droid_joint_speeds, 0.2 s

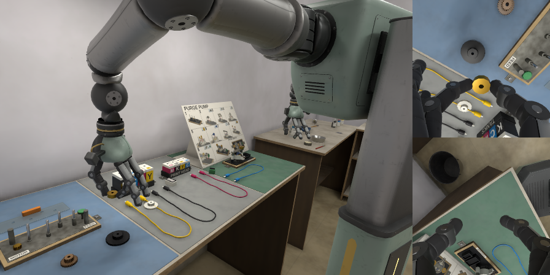R joints 108 55 -126 114 -66 0 -24, 462 -311 148, 1 0 -100, -98 18 -1, 50, tips 0 -35 145, 23 103 129, 0 33 147, -23 101 131. L joints 84 114 -103 112 -71 -4 -45, 225 600 124, 1 0 -100, 66 75 1, 20, tips 0 20 145, 23 -78 145, 0 -18 147, -23 -78 145. Torso joints 827. Base. Camera -362 702 427, 82 -51 -26, -51 -86 7

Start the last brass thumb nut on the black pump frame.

[0.00, 0.01, 0.00, 0.01, 0.00, -0.01, 0.00, 0.60, 0.000, 0.000, 0.000, 0.000, 0.000, 0.000, 0.000, 0.000, 0.000, 0.000, 0.000, 0.000, -0.10, -0.35, 0.07, 0.56, -0.05, -0.19, 1.64, 0.96, 0.000, 0.000, 0.000, 0.000, 0.000, 0.000, 0.000, 0.000, 0.000, 0.000, 0.000, 0.000, 0.002, 0.000, 0.000, 0.00]
